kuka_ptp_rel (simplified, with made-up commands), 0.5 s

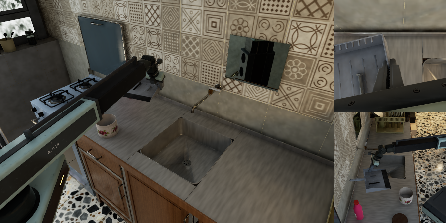R joints -60 367 0 -61 0, 556 877 1104, 25 42 -87, 86 -51 0, 3. Torso joints 827. Camera 486 -444 1816, 7 82 -57, 99 -11 -4

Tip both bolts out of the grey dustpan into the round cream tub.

PTP_REL {A1 -0.92, A2 -21.3, A3 3.25, A4 0.10, A5 -6.33}
GRIP(0.0)
